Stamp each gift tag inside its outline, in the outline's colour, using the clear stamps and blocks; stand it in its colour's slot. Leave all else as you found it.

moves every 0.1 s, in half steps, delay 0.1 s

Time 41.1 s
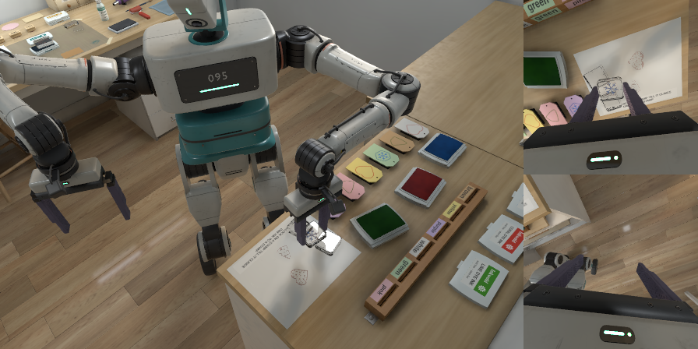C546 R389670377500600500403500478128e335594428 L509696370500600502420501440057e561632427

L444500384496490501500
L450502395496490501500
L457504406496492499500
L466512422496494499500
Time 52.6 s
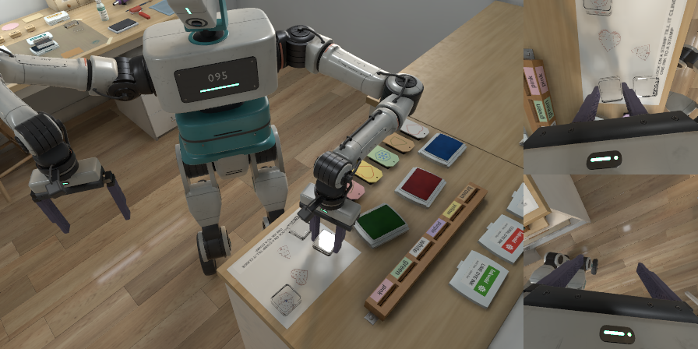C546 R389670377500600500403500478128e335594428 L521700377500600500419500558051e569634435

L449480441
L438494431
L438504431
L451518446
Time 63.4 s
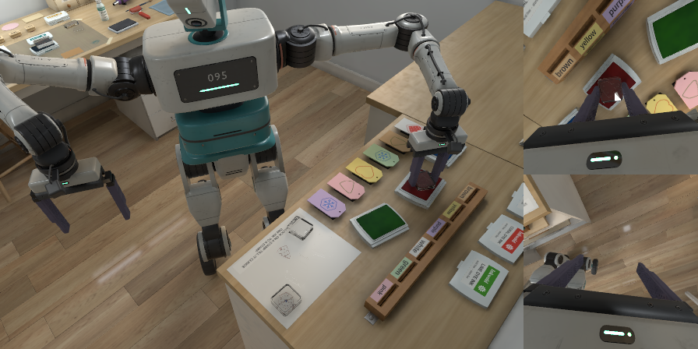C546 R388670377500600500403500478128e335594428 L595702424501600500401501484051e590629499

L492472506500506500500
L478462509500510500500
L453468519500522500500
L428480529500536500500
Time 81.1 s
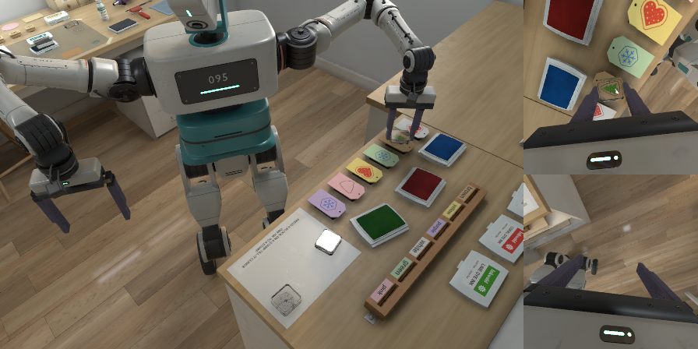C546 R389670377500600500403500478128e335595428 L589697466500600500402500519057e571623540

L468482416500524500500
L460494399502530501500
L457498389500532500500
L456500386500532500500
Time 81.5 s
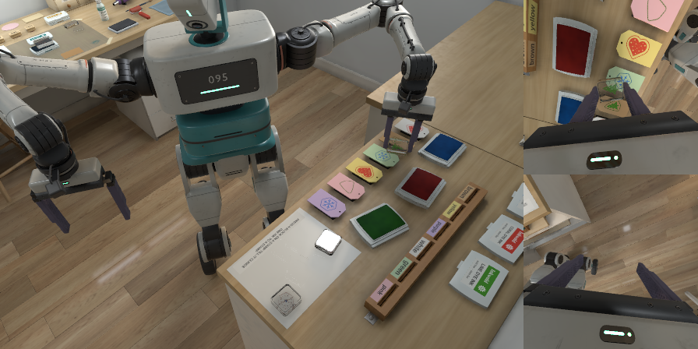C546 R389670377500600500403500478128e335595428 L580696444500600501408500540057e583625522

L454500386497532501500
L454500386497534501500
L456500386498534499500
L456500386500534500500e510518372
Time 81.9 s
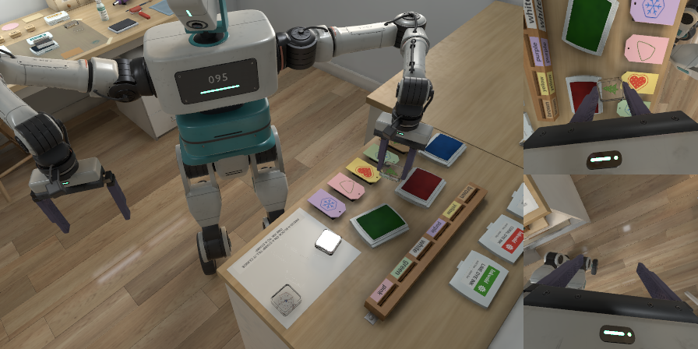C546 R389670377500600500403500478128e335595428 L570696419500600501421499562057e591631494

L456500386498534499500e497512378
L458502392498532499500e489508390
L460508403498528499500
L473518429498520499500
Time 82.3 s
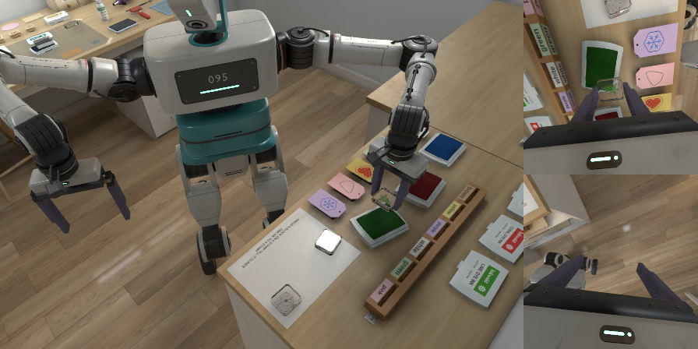C546 R389670376500600500403500478128e335595428 L561697397500600501437499578057e588633469

L484528460497512501500
L495530483
L499524496
L500516500
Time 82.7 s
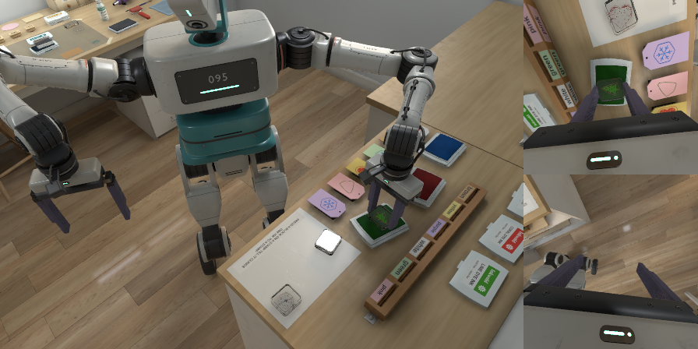C546 R389670377500600500403500478128e335595428 L560702393500600500440500580057e587635464

L499508502
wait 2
L499498502
L499484504500502500500
L495468515500506500500
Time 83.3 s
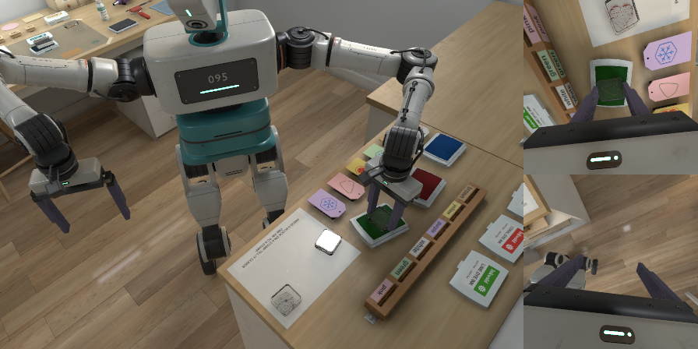C546 R389670377500600500403500478128e335595428 L560701394500600500440500580057e587635464

L483460534500510500500
L466470564500518500500
L455484590502528501500
L449496607502534501500
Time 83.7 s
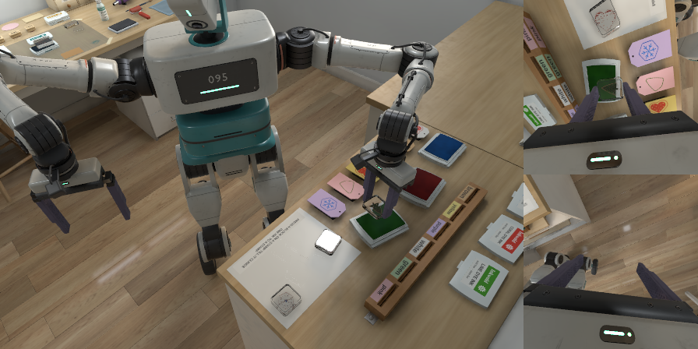C546 R389670377500600500403500478128e335595428 L555695404500600499449501586057e589633472

L447504606502534501500
L457516584502526501500
L472528556502518501500
L485530529
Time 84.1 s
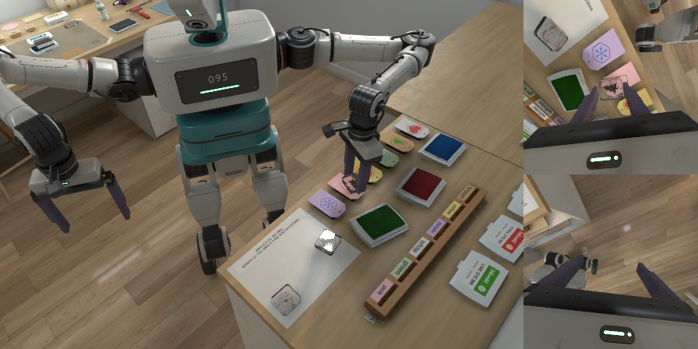C546 R389670377500600500403500478128e335595428 L545697423501600499469501595057e591633483

L495522509
L499512502
hold
hold
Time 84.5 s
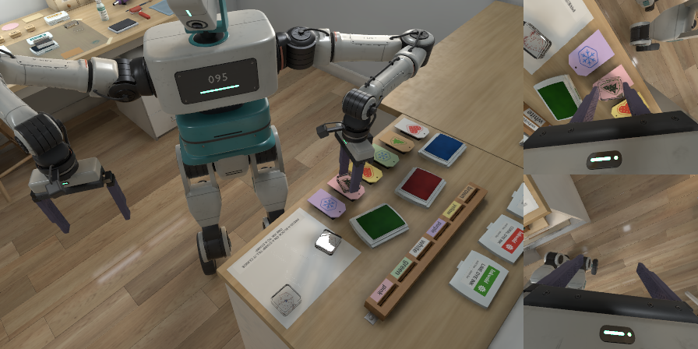C546 R389670377500600500403500478128e335595428 L544701426500600500471500596057e591633484

L500500500
hold
L500502500
L498506499
L498508499
L500510500
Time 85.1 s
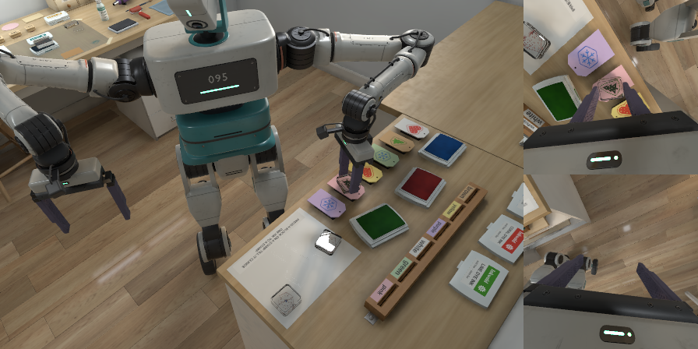C546 R389670377500600500403500478128e335595428 L543702426500600500471500596057e591634484

L500510500
L500512500
hold
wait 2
L500500500
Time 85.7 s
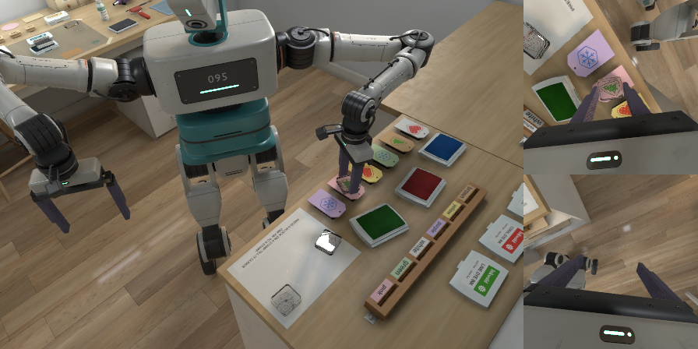C546 R388670377500600500403500478128e335595428 L543702426501600500471500596057e591634484

L498486499
L489466490499496502500e501486485
L475456476500488500500
L449468452500474500500
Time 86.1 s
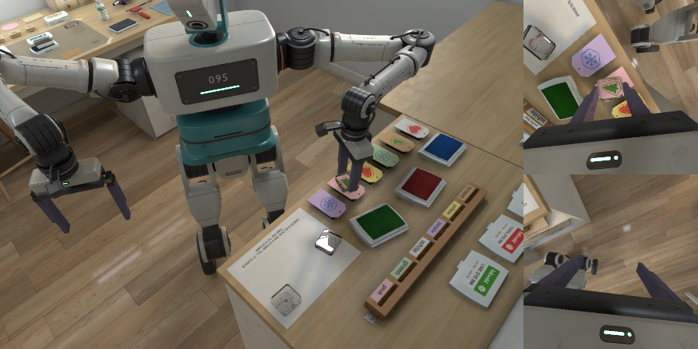C546 R389670377500600500403500478128e335595429 L541696423500600500467500595057e591632480

L425484431502464501500
L408494418500458500500
L404498412498456499500
L405502415497456501500
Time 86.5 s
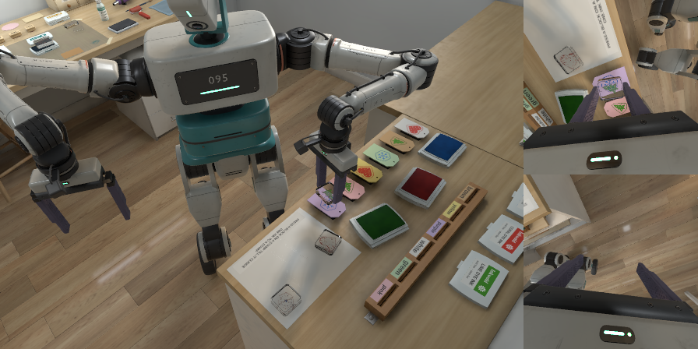C546 R389670377500600500403500478128e335595429 L522694406501600501441500581057e582634451

L412506420499458502500
L433520438499468502500
R500500500 L457536461497480501500
L481544482
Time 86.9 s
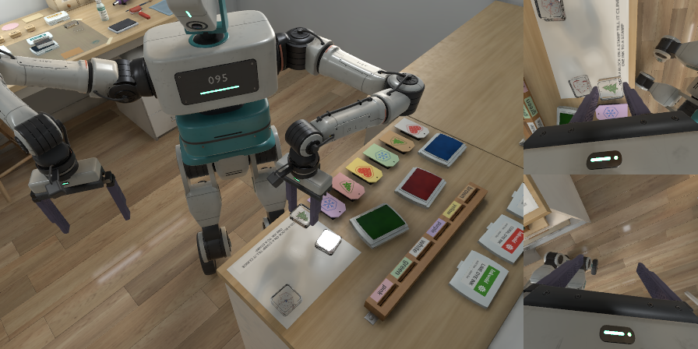C546 R389670377500600500403500478128e335595428 L507700393500600500423500564057e569637435

L495544496
L501532498500500500500e501508503
L501518498
L500506500
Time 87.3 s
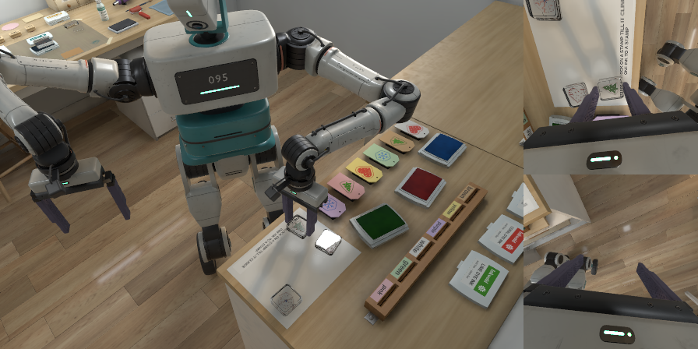C546 R389670377500600500403500478128e335595428 L507706392500600500423500563057e569639435

hold
hold
hold
L500500500500500500512
hold
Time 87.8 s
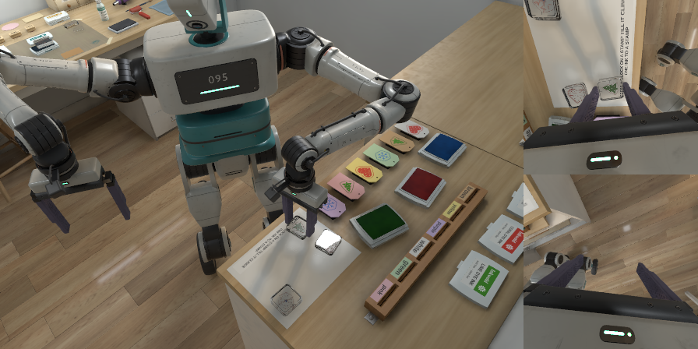C546 R389670377500600500403500478128e335595428 L507706392500600500423500564057e569639435

hold
hold
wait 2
L500488500
L500474500
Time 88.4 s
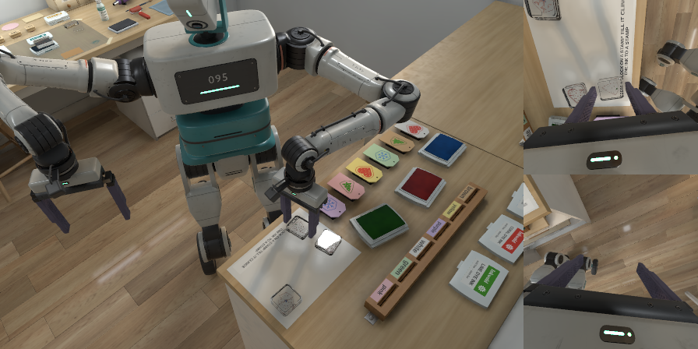C546 R389670377500600500403500478128e335595428 L507705392500600500423500564069e569639435

L500456500
L502446501
L500450500
L500466500
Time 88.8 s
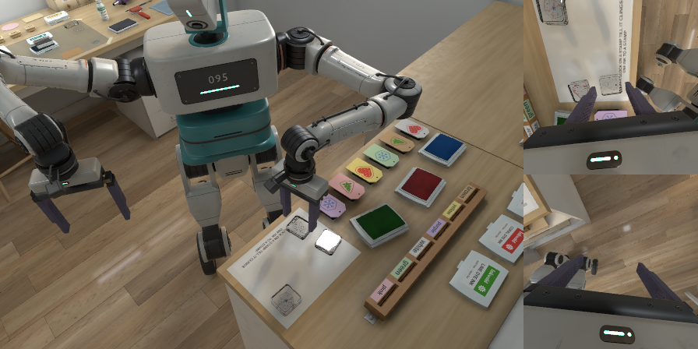C546 R389670377500600500403500478128e335595428 L507696392500600500423500563069e569635434

L500484500
L500496500
L500500500
hold
B500500501
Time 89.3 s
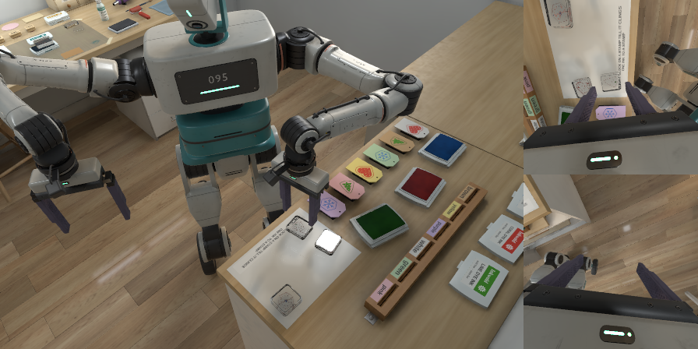C546 R389670377500600500403500478128e335595428 L507692392500600500423500563069e569634434

B497500511
B492500527
R502498501 B487500544
L503498503 B484499556
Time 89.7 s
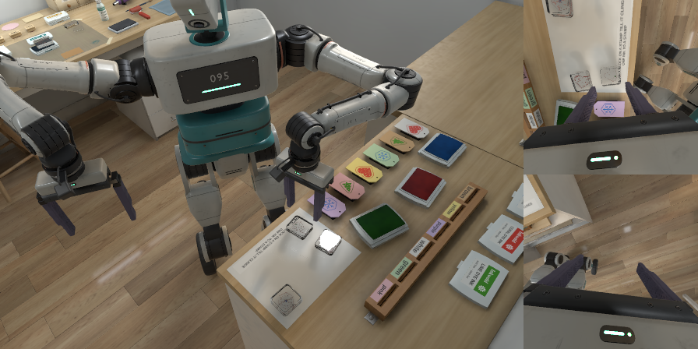C546 R396670375500600500404500471128e339595423 L513692400500600500418500558069e572634446

R502500501 B483499559
L500500500 B485499553
B489499541
B494500523
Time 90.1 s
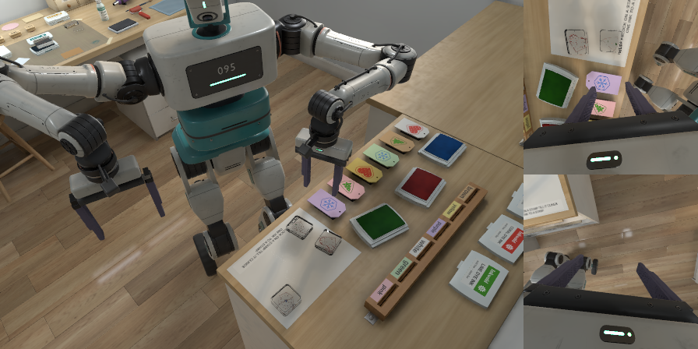C546 R414670374500600500411500455128e349594412 L525692418500600500410500543069e575634472

hold
R498500499 L499500497
hold
hold
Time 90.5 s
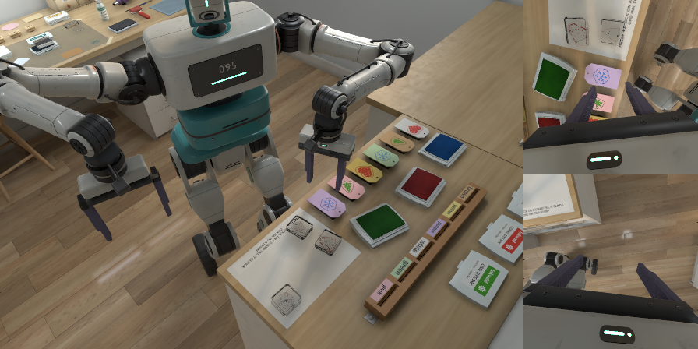C546 R414670374500600500411500455128e349595411 L525692418500600500410500543069e575634473

R500500500
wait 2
L503502497503490499500
L507502492507478498500
L513504488512464496500
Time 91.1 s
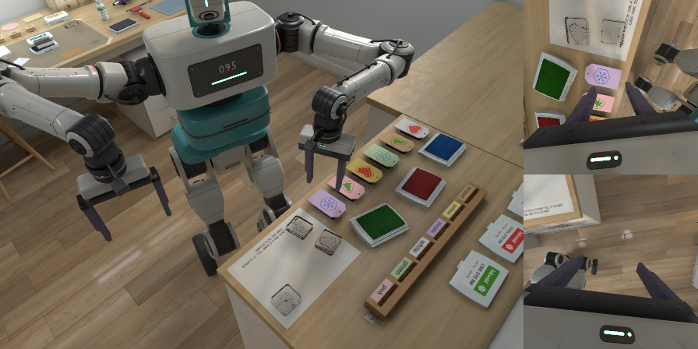C546 R414670374500600500411500455128e349595411 L525693417500600502408500538069e574634472

L517506483517450495500
L518508479520438497500
L519508477522434499503
L517508476521434501500
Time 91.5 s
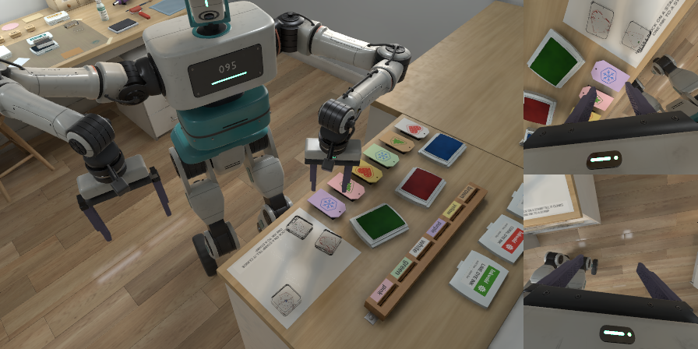C546 R414670374500600500411500455128e349595411 L529694413499599515400500499069e569634465

L515508476520434503500
L513508475519436507500e483506481
L513508475518438509500e488504487
L509514480514448509500
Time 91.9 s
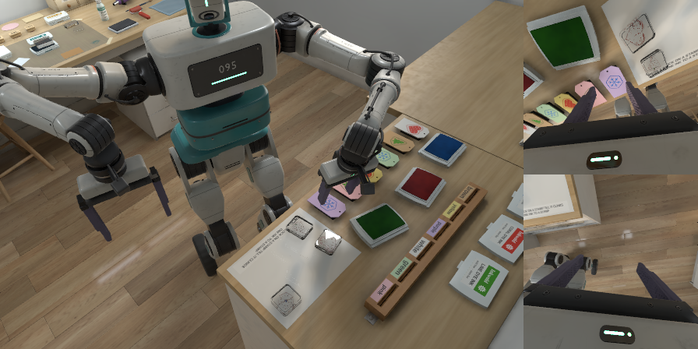C546 R414670374500600500411500455128e349595411 L533696407482594528415500447072e565636461

L503520486508460507500
L498520495505478504500
L497516501502490501500
L497508501500498500500
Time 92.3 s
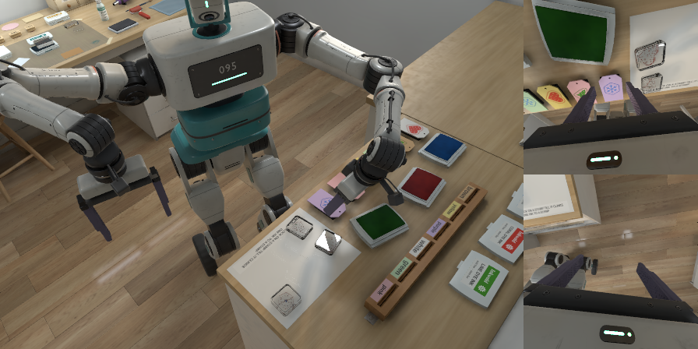C546 R414670374500600500411500455128e349595411 L533699406473592528427500431072e565639461

hold
L500500500
hold
L500502500
L499508504
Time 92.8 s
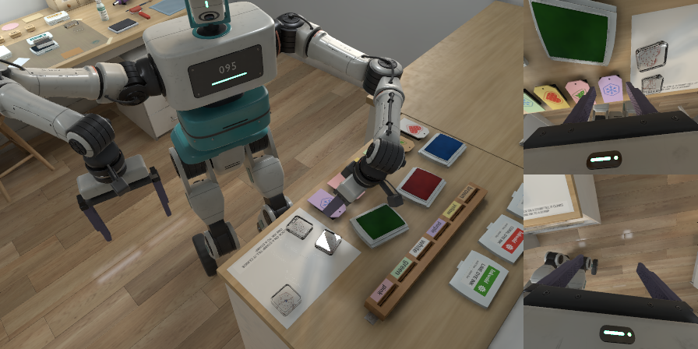C546 R414670374500600500411500455128e349595411 L532700406473592528428500431072e565639461

L496514505
L494522506
L493526508
L493522508
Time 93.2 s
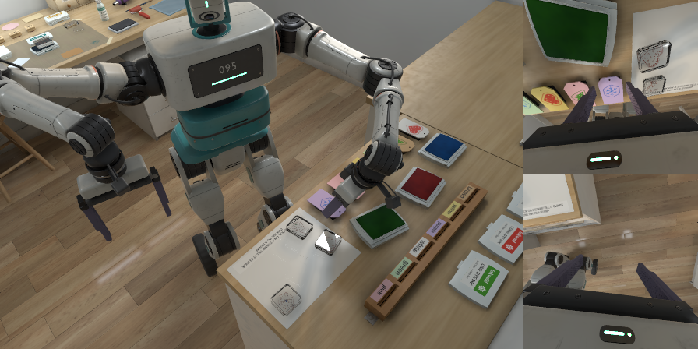C546 R414670374500600500411500455128e349595411 L531704407473592528428500431072e566641462

L494516504
hold
hold
L500500500500500500483
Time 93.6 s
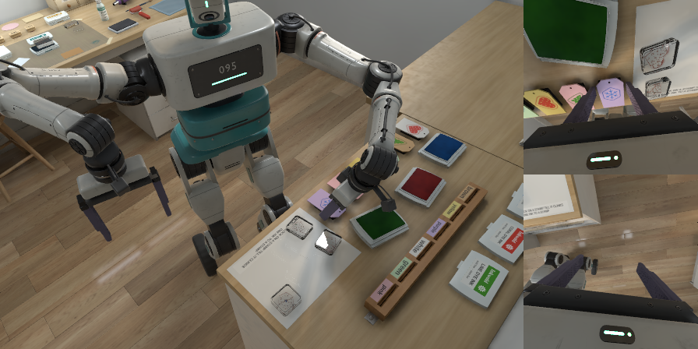C546 R414670374500600500411500455128e349595411 L531707408473592528428500431072e566643462

hold
hold
hold
hold
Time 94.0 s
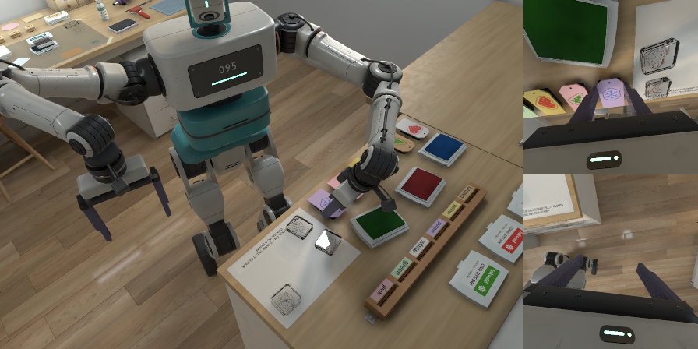C546 R414670374500600500411500455128e349595411 L531707408473592528428500431059e566643462

hold
L500490500
L504476499498500499500
L522460491490500492500
L543452481481500482500
L572450471467500469500
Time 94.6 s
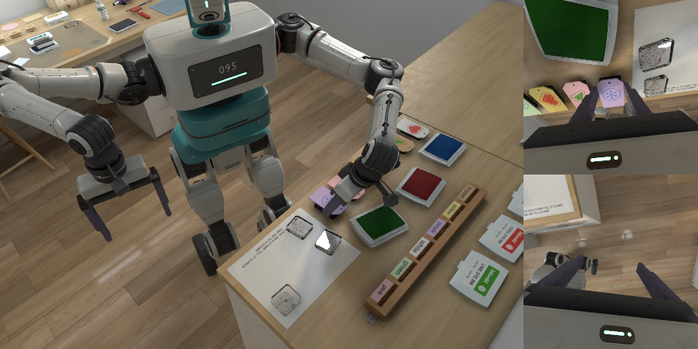C546 R414670374500600500411500455128e349595411 L534700406477595523428500431059e568638464

L596452462456500457500e539454550
L608454460449500452500e540458559
L608458460448500449500e539470563
L606462464448498449500
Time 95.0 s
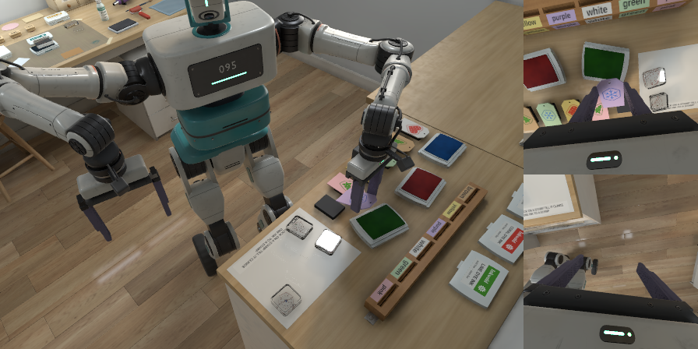C546 R414670374500600500411500455128e349595411 L557689398514598485427500431059e577630477

L603462467446500449500
L600466470446500449500
L597472471447500451500
L591478467451500453500
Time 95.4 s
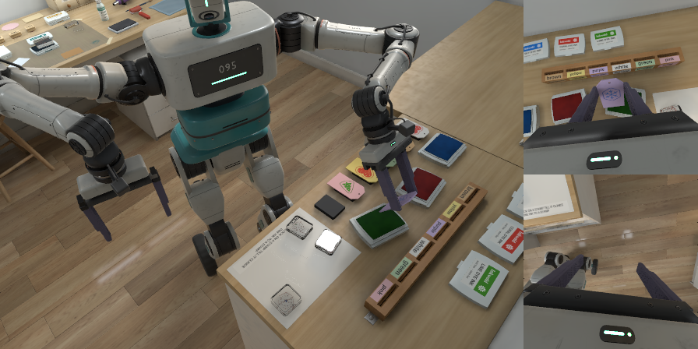C546 R414670374500600500411500455128e349595411 L577683392543577454428500431059e583632491

L583486464454500456500e506526530
R500500500 L565496462463500466500e500528511
L549504464475500476500e496532499
L530510475485500484500e496520492
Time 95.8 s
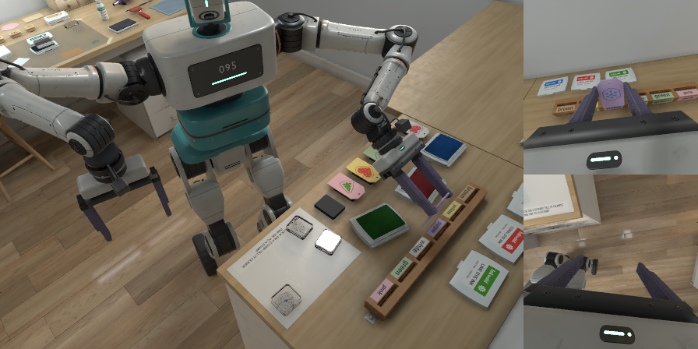C546 R414670374500600500411500455128e349595411 L594681383562544435427499431059e583638494

L515510486e496512492
L506504494497500497500e499506497
hold
L500502500
